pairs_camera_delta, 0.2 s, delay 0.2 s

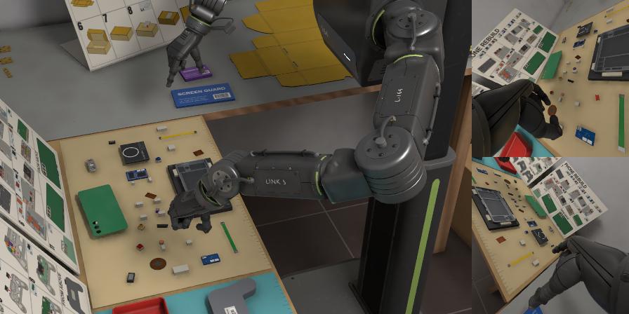R -124 -197 1809, 0 79 61, -77 39 -50, 61, tips 13 -11 103, 13 89 104, 5 37 62, -9 34 56, -18 32 50. L -88 141 1454, 1 79 61, 94 21 -29, 12, tips 14 -22 91, 15 -56 92, 5 -37 63, -9 -33 55, -18 -33 50. Base. Camera 1084, 0 -79 -61

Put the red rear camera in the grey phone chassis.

R: position x=+0 y=+0 z=+0 rotation rx=-0.1 ry=+0.0 rz=+0.0 grip=-1 thumb thumb_x=+0 thumb_y=+0 thumb_z=+0 index index_x=+0 index_y=+0 index_z=+0 middle middle_x=+0 middle_y=+0 middle_z=+1 ring ring_x=+0 ring_y=+0 ring_z=+1 little little_x=+0 little_y=+0 little_z=+0 | L: position x=-97 y=+15 z=+37 rotation rx=-0.3 ry=+9.1 rz=+8.0 grip=-4 thumb thumb_x=+0 thumb_y=+0 thumb_z=+0 index index_x=+0 index_y=+3 index_z=+0 middle middle_x=+1 middle_y=+0 middle_z=+0 ring ring_x=+0 ring_y=-1 ring_z=+0 little little_x=+0 little_y=+0 little_z=+0 | base forward=+0 left=+0 turn_left=+0.0
